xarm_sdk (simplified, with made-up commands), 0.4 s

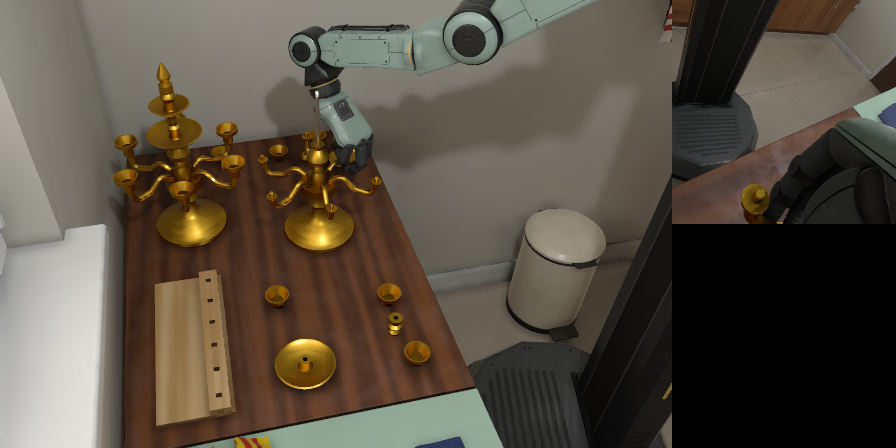R 581 -191 148, 7 -11 -99, -68 72 -13, 6, tips 20 43 148, 31 68 150, 8 68 149, -13 52 67. Base. Camera 553 948 1009, 4 -74 -68, -100 -5 0
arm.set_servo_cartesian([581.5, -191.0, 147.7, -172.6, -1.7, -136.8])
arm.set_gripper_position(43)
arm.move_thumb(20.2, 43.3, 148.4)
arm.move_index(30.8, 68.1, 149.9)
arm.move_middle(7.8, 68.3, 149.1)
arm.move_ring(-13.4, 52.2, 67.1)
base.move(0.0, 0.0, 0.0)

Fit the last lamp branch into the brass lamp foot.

arm.set_servo_cartesian([582.1, -190.4, 148.0, -172.7, -1.7, -136.8])
arm.set_gripper_position(61)
arm.move_thumb(20.2, 42.3, 148.4)
arm.move_index(30.8, 69.1, 149.9)
arm.move_middle(8.1, 69.6, 149.3)
arm.move_ring(-13.3, 52.3, 67.1)
